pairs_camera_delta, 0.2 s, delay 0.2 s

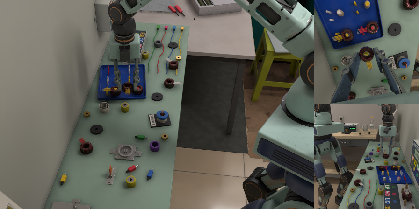R -103 -73 1324, 0 74 67, 100 -4 4, 39. Camera 933, 1 -74 -67

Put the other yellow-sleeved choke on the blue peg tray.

position x=+12 y=-37 z=+41 rotation rx=+0.0 ry=+30.7 rz=+27.9 grip=-39
